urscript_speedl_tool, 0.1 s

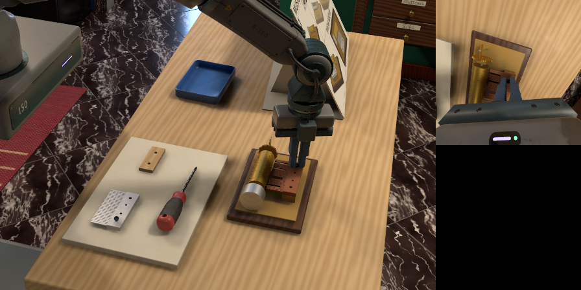R 191 838 1125, -1 100 0, 99 1 12, 7. Base. Camera 898, 2 58 81, 100 -4 0

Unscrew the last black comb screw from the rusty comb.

speedl(in_tool([0.000, 0.000, 0.000, 0.01, -0.04, -2.23]), a=5)
rq_move(244)
set_base([0.000, 0.000, 0.00])
